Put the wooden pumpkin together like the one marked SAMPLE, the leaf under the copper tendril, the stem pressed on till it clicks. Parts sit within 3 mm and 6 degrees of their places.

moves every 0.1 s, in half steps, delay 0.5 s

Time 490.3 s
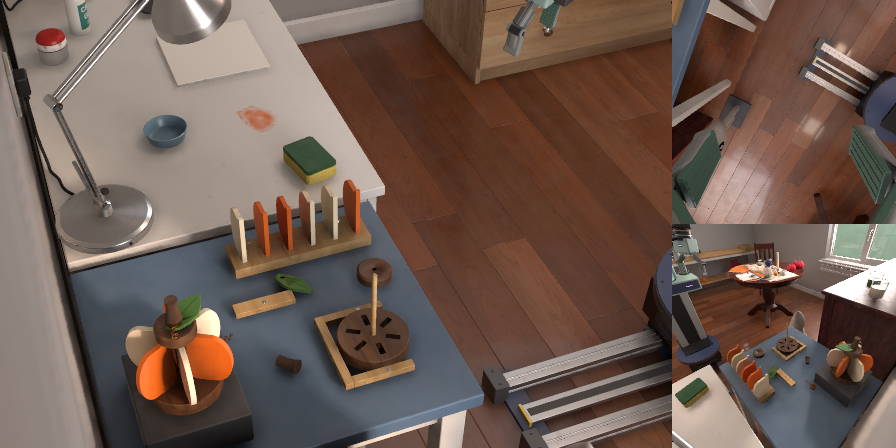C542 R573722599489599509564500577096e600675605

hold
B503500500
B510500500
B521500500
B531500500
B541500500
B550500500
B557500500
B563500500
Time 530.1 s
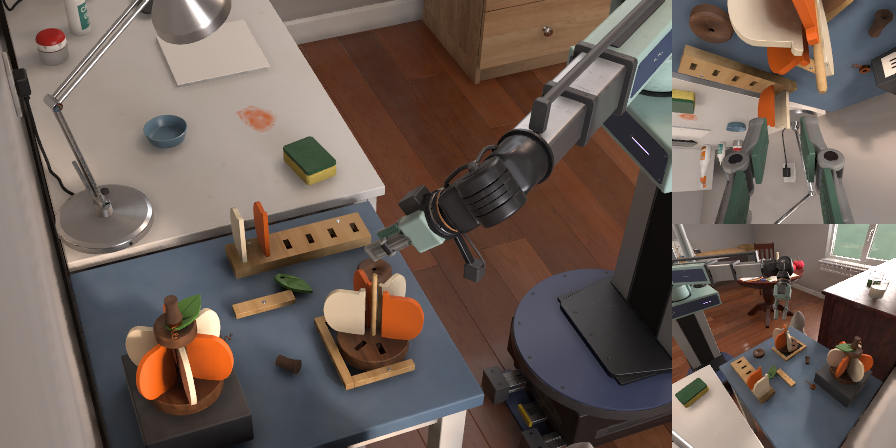C542 R512759524444574538444500417026e558720523

R394534596483540490500
R393542592484540491500
R399546585484538491500
R418542567487532495500
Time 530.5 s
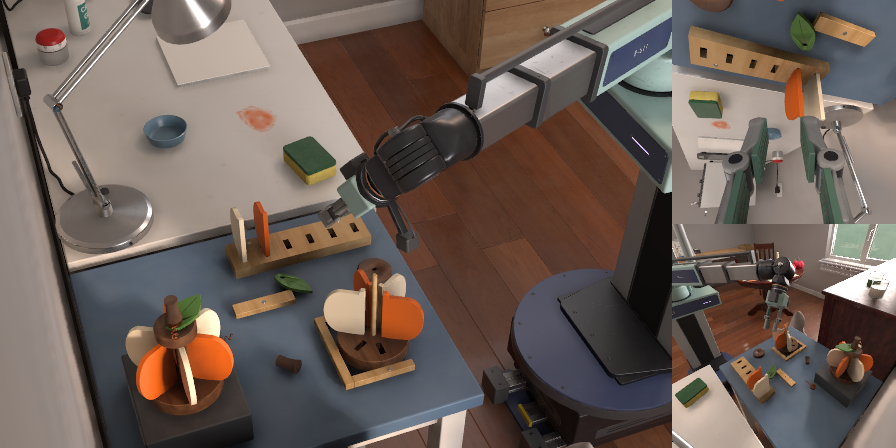C542 R495759541459580545426500433026e535717533

R439534550489524495500
R465522527
hold
hold
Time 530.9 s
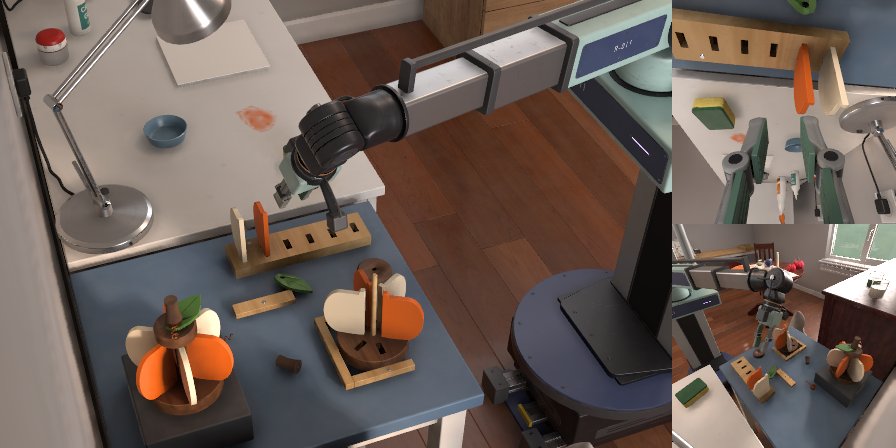C542 R476765558476586545411500454026e506719548

hold
hold
R499510506
R496522512
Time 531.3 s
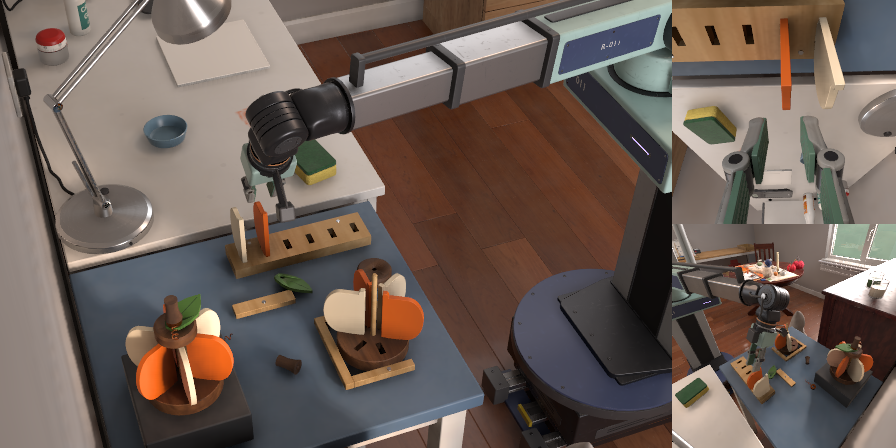C542 R466770565484589543406500465026e496721554

R494540519
R491552526
R491552526
R493544522
R495528513
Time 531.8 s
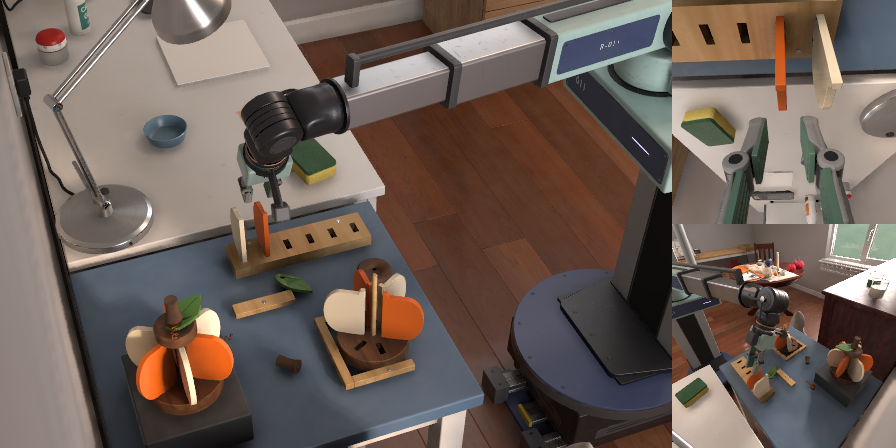C542 R465771566484589543406500466026e496722554

hold
hold
hold
R500500500500500500474
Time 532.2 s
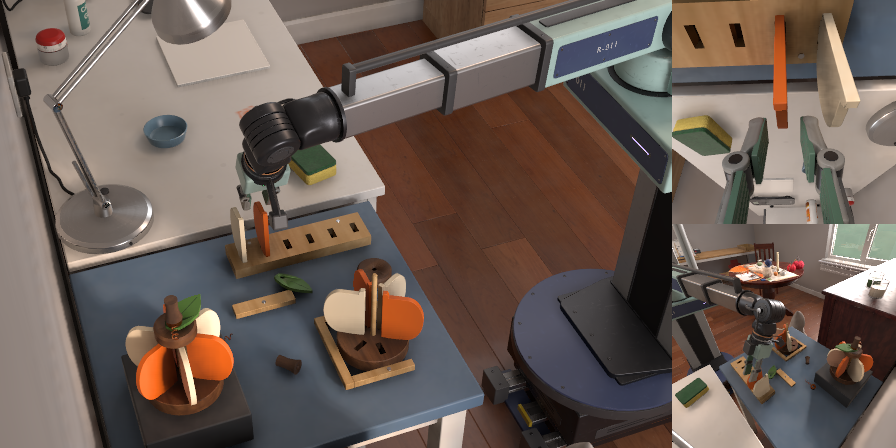C542 R464778570485589543406500466026e495728558

hold
hold
hold
hold
hold
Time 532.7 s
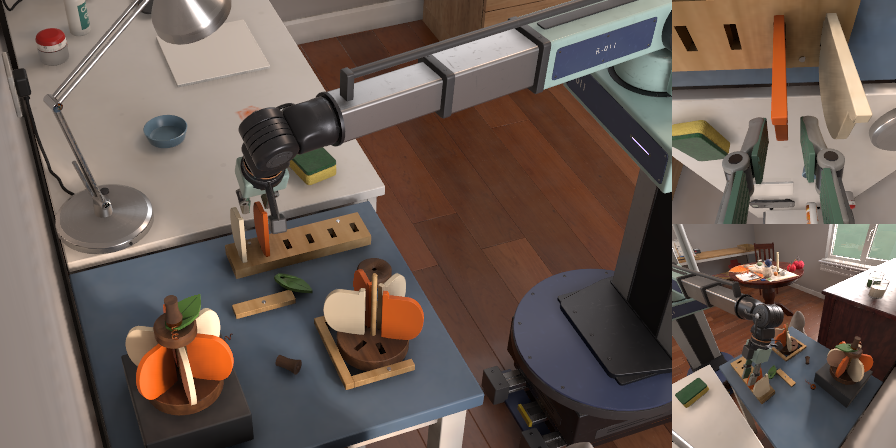C542 R464781571484589543406500466026e494731559

hold
hold
R500482500
R502466499
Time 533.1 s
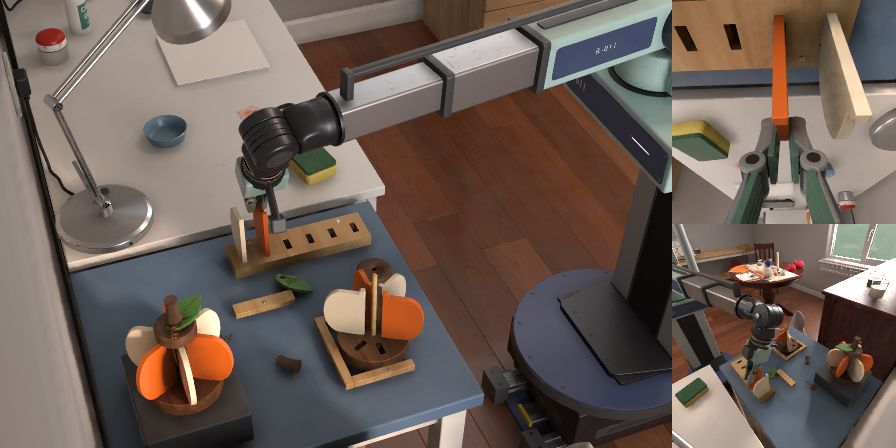C542 R464781571484589543406500466007e494731559

R501450494500498500500
R504446485500494500500
R510444462499482498500
R516444435497470500500
R521446412497460500500
R526446397498452501500
R529450392500450500500
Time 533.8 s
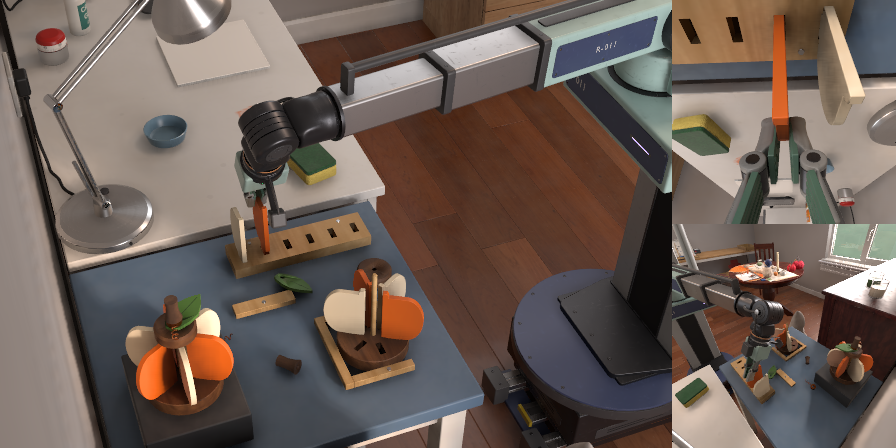C542 R464777571484589543406500465007e494728559

R530454389500448500500
R531458391500448500500
R531462391500446500500
R530466393501446502500
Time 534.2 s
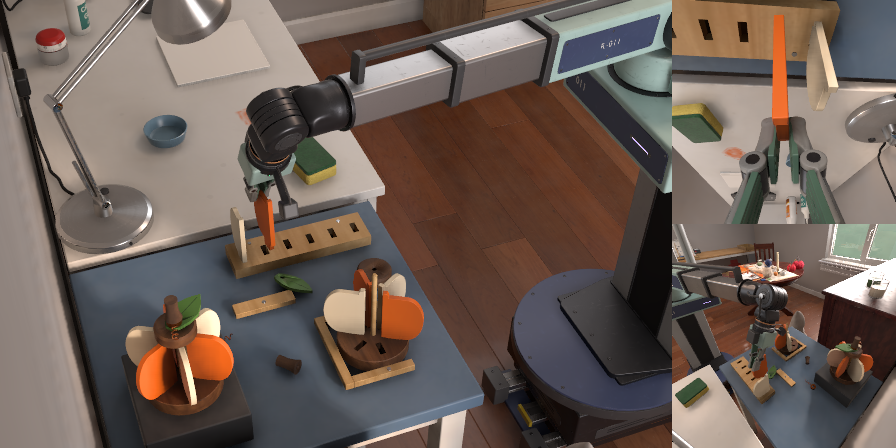C542 R466768563479590539411500454007e499720554

R532468395501446502500
R532478402501446502500
R531486412501448502500
R532496424501448502500
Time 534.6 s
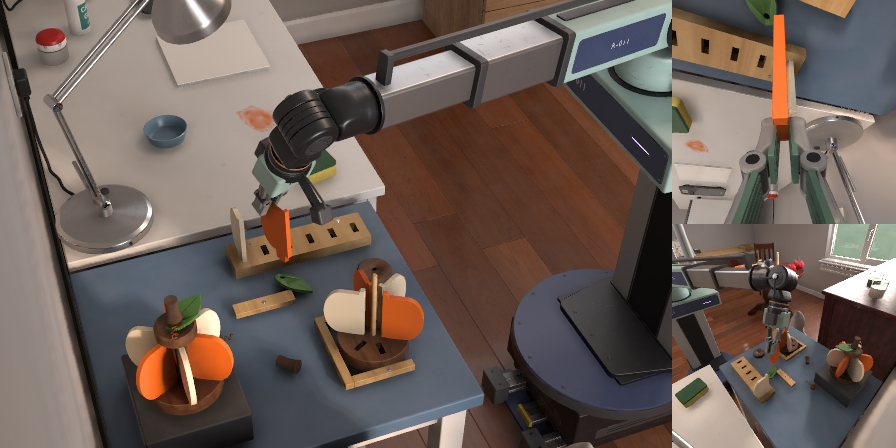C542 R471760543468590531430500428007e510712539

R532502434500448503500
R533510443500446503500
R532514451500446500500
R532520455500446500500
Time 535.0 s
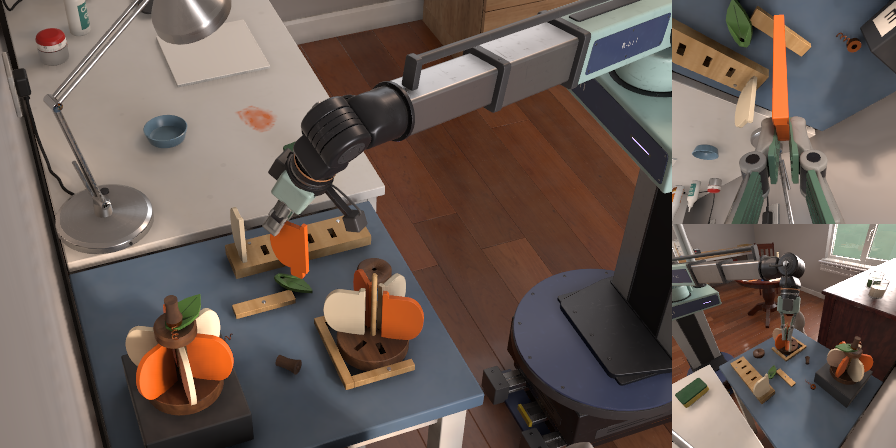C542 R476755527460589521454500411007e518708531

R533522460500448500500
R534526464500448500500
R533528470500448500500
R533532474500446500500
